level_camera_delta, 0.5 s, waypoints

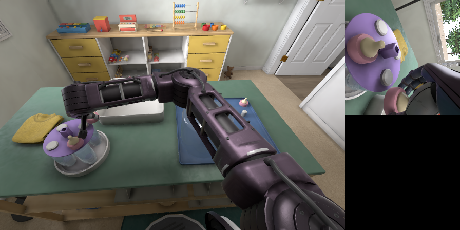R -299 372 336, 8 87 49, -99 1 16, 39, tips 12 14 104, 18 65 106, 2 66 106, -11 59 102, -23 61 92. Base. Head -24 47. Camera 547, 0 73 68, 100 0 0

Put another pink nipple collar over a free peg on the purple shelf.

R456513489501499501486t501514497i499491499m501494499r500501500l500501500 B500500500
